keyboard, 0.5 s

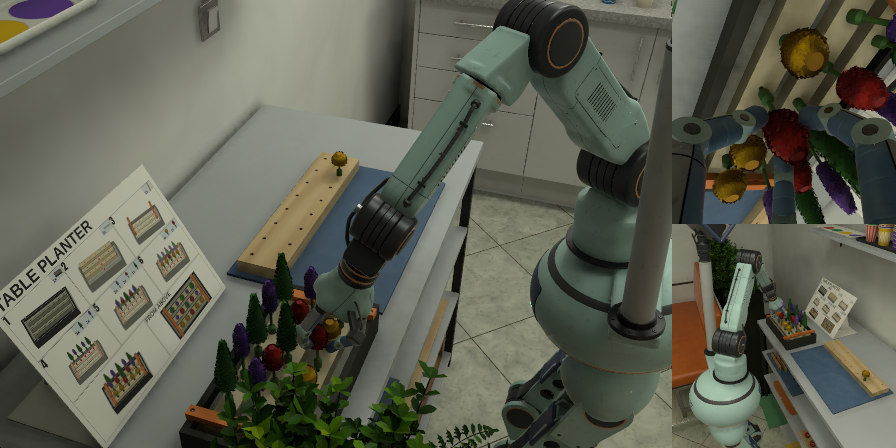R -28 841 851, -38 92 6, -87 -38 33, 29, tips 0 -23 146, 19 11 146, -19 11 146. Base. Camera 981, 0 59 81, 100 0 0

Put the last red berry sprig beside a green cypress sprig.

> f11 s1 z5 thumb 0 -11 2 index 13 7 4 middle -13 7 4
